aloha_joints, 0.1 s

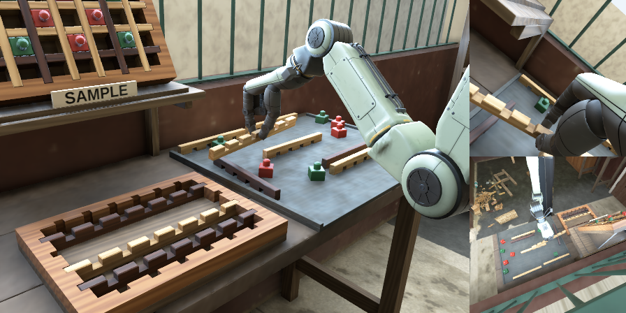R joints -19 9 118 13 -84 -15, 560 239 95, 9 7 -99, 78 61 12, 1, tips 19 41 149, 21 70 150, 8 54 76, -13 52 68. Torso joints 578. Base. Camera -332 433 393, 92 -14 -37, -15 -99 3
[-0.340, 0.152, 2.054, 0.221, -1.469, -0.258, 0.01, 0.019, 0.041, 0.149, 0.021, 0.070, 0.150, 0.008, 0.054, 0.076, -0.013, 0.052, 0.068, 0.578, 0.000, 0.000, 0.000]

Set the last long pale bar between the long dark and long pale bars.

[-0.458, 0.068, 2.146, 0.137, -1.432, -0.146, 0.00, 0.020, 0.049, 0.147, 0.022, 0.063, 0.148, 0.008, 0.054, 0.076, -0.013, 0.052, 0.068, 0.578, 0.000, 0.000, 0.000]
